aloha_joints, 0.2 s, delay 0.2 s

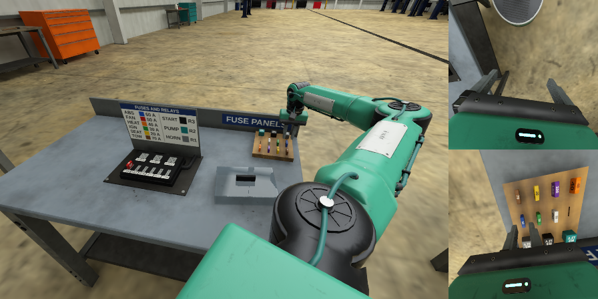R joints 87 108 -96 72 -86 82 -147, 250 -874 75, 1 0 -100, 94 34 1, 24. L joints 127 39 -97 108 -57 97 -111, 479 147 372, 0 0 -100, 0 100 0, 110. Torso joints 621. Base. Head -58 37. Camera 99 -76 576, 42 -68 -61, -85 -53 0
[2.225, 0.676, -1.699, 1.879, -1.001, 1.689, -1.936, 1.00, 1.514, 1.888, -1.668, 1.251, -1.503, 1.422, -2.563, 0.22, 0.621, 0.000, 0.000, 0.000, -1.016, 0.649]

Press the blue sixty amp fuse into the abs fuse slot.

[2.225, 0.676, -1.699, 1.878, -1.001, 1.689, -1.936, 1.00, 1.508, 1.885, -1.696, 1.248, -1.490, 1.392, -2.564, 0.22, 0.621, 0.000, 0.000, 0.000, -1.016, 0.649]
